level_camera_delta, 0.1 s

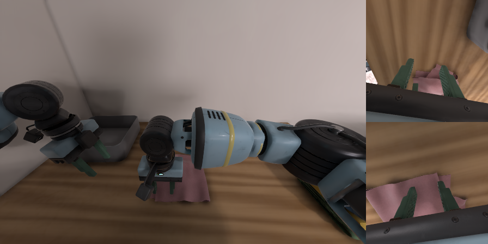R -61 368 224, -4 100 3, -100 -4 0, 42. L -250 287 253, 21 98 8, 16 -11 98, 51. Base. Head 0 30. Camera 1181, 0 50 87, 100 0 0

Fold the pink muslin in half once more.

R504515500499500498500 L500500500 B500500500
